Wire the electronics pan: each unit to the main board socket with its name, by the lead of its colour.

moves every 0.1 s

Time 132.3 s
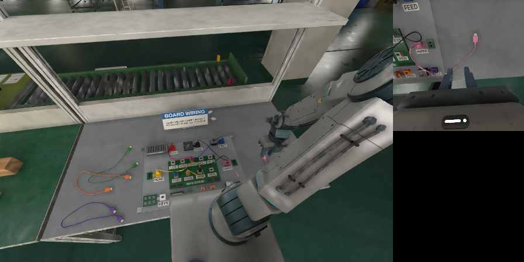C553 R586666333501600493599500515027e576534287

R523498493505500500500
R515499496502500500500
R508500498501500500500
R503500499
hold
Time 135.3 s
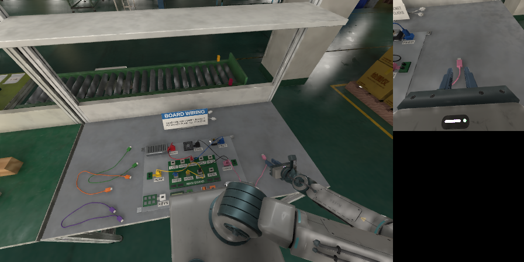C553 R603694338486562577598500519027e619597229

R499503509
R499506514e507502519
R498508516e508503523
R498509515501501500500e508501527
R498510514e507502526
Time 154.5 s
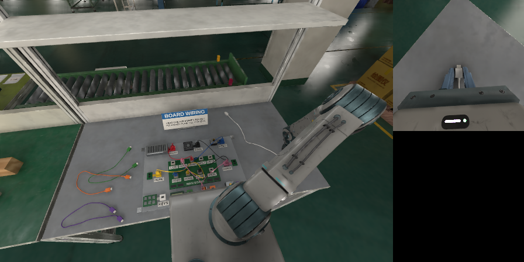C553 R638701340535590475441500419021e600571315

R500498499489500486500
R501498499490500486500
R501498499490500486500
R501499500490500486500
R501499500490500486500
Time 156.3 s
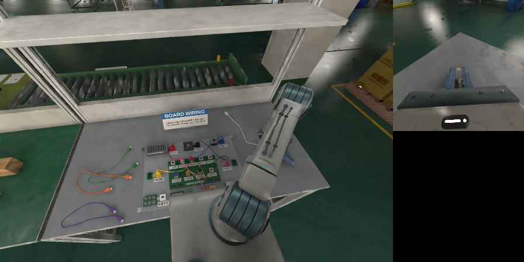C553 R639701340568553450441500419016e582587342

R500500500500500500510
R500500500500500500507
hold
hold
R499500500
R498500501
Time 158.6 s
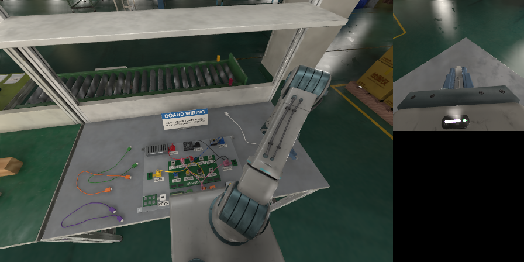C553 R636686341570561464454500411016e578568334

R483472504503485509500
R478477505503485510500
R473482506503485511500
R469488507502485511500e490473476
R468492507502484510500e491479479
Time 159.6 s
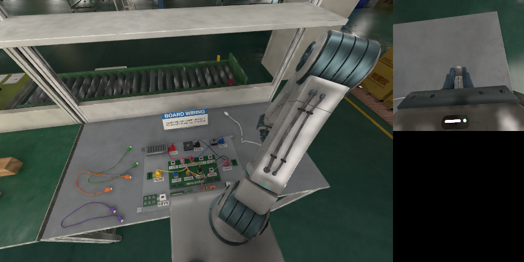C553 R602673349548588506514500401016e566541313

R466499506498484511500
R467499505497484510500
R467500505497485510500
R466500504497485510500
R466499503496484510500
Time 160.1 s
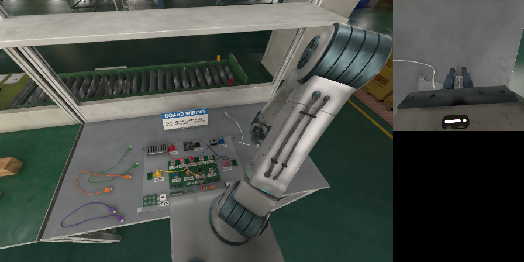C553 R584672352527595513543500410016e563536308

R466500501495484510500e512499490
R466500501494484510500
R466500500494484509500
R465499499493484509500
R466499498493484508500
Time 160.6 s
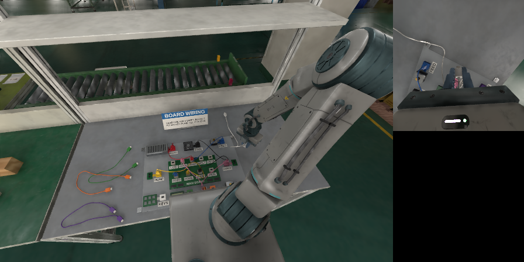C553 R565672352508599507568500426016e570537304

R467500498493484508500
R466500497492484508500
R466499497491485507500
R466499498491485506500
R466500498491484506500
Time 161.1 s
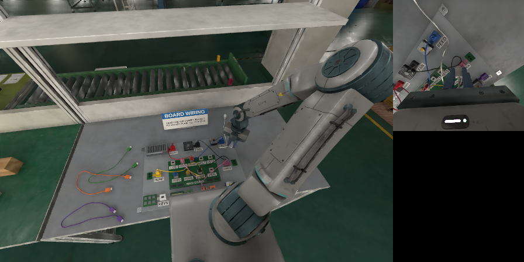C553 R546672351495599491586500449016e577543308

R466501497491484505500e509519520
R467502497491485504500
R467505498490485504500
R467509498490484504500
R471515498490484503500
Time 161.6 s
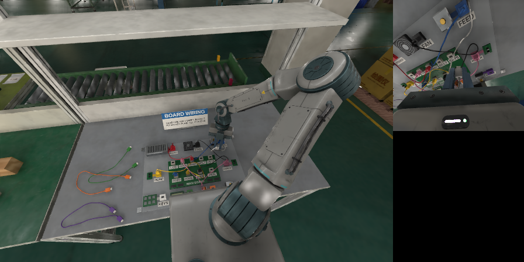C553 R529674349492596473597500474016e578555322

R475520498490485502500
R483525499490485501500
R491526500490484501500
R496521500490485501500
R499515500492487500500
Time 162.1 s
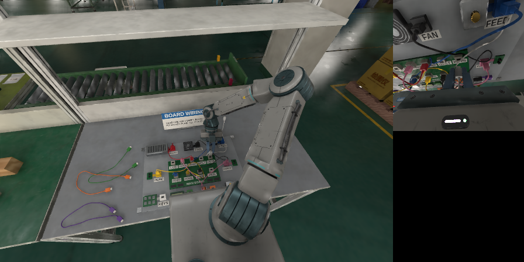C553 R521686349501589454600501504016e574573340

R500509500494490499500
R500505500495493499500
R500503500497496499500
R500501500499498500500
hold
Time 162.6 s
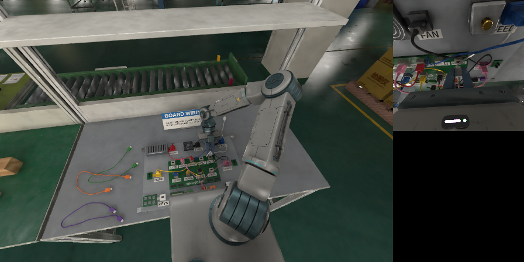C553 R521689349508585448599501516016e571579345

hold
R500500500
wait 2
R501504500
R501508500
R501508500
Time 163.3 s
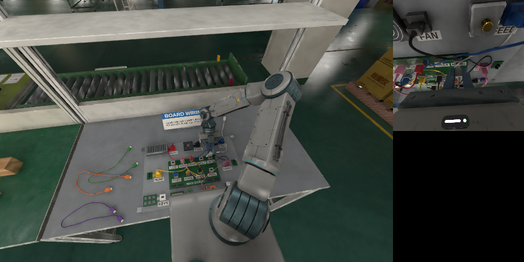C553 R521691349507585448599501515016e571580345

R500506500
R500505500
R500505500
R500505500
R500506500
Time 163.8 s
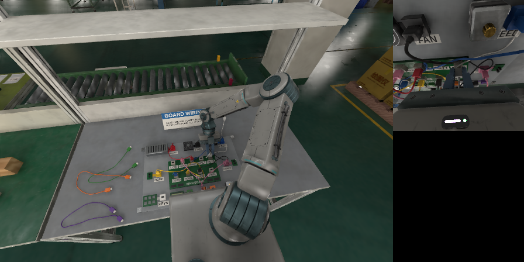C553 R521694349507585447599501515016e570582346

R500510500501500500500
R500515499502500501500
R500515499503500501500
R500514500
hold
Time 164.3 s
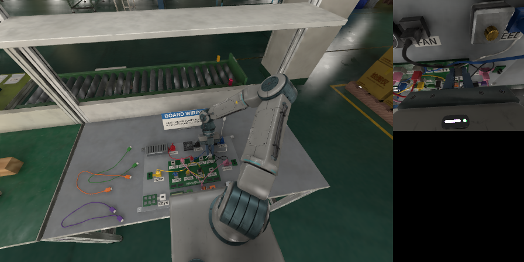C553 R521696350508585448599501516017e569584348

R500513500
R500505499501500501500
R500499499500500500500
R500498499
hold
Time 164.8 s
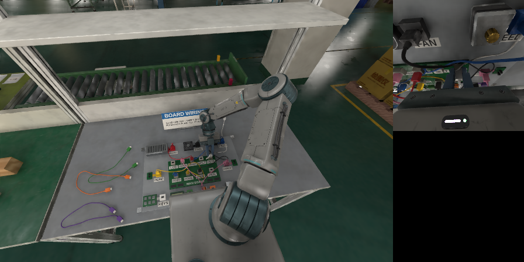C553 R521696349507585448599501516016e570583347

hold
hold
hold
R500498499499500500510
R500498499499500500505
hold
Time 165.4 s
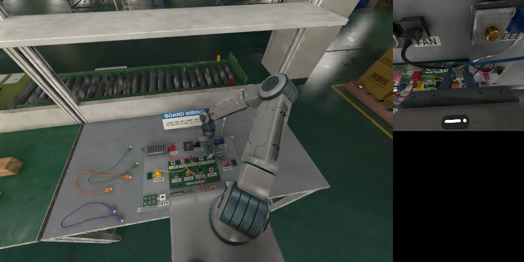C553 R521696349507585448599501516026e570583347

hold
R500498500
R500495500
R500494500
hold
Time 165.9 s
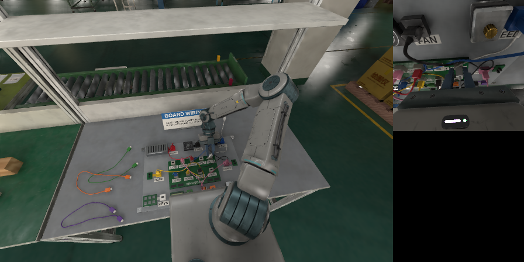C553 R521694349507585448599501516021e570582346

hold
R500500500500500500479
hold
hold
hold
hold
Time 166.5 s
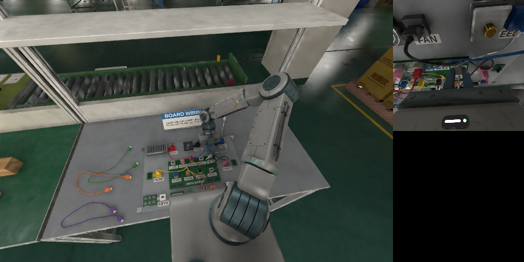C553 R521694349507585447599501516016e570582346

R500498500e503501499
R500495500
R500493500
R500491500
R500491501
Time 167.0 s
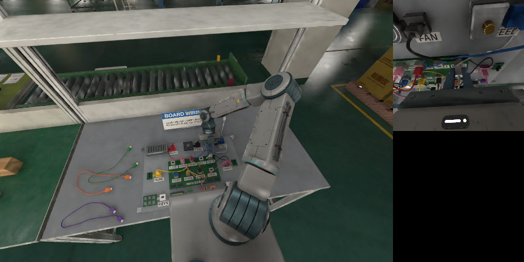C553 R521691349507585448599501516017e571581345

R500494501
hold
hold
hold
hold
R500496500
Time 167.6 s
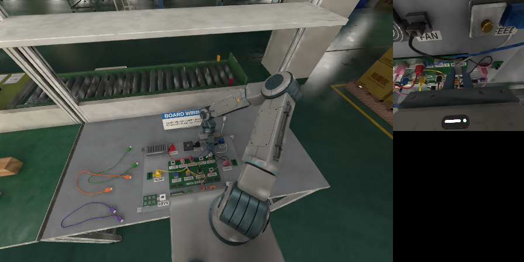C553 R521691349507585448599501516016e571580345

R500490500
R500483501499500500500
R500478501
R500476501499500499500
R500475501
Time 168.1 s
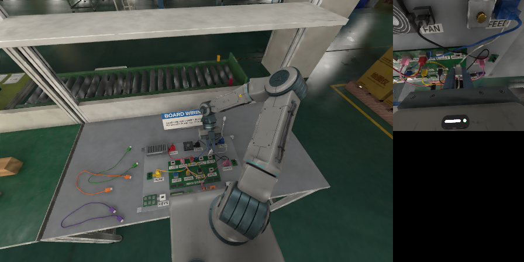C553 R521681349508584447599501516016e571574342

R500475502499501499500
R500477501
R500481501499500500500
R500485501
R499490501499500500500
